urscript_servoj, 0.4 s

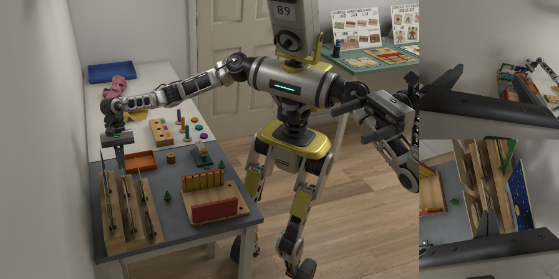R joints 48 49 -25 70 -108 91 -51, 543 -388 155, 24 32 -91, 81 -59 0, 1. L joints 38 53 25 121 -87 86 1, 408 299 500, 76 -61 -23, -62 -78 1, 110. Torso joints 425. Base. Camera 1161 445 919, -67 -49 -55, -59 81 0
servoj([0.8389, 0.8523, -0.4402, 1.2183, -1.8779, 1.5898, -0.8839]) # right
rq_move(253) # right
servoj([0.6651, 0.9217, 0.4415, 2.1181, -1.5107, 1.4971, 0.0139]) # left
rq_move(0) # left
set_torso([0.425])
set_base([0.000, 0.000, 0.0000])

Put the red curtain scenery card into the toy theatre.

servoj([0.8959, 0.8578, -0.4339, 1.2317, -1.8722, 1.6563, -0.8542]) # right
rq_move(255) # right
servoj([0.6698, 0.9244, 0.4386, 2.1159, -1.5093, 1.4970, 0.0154]) # left
set_torso([0.424])
set_base([0.000, 0.000, -0.0001])
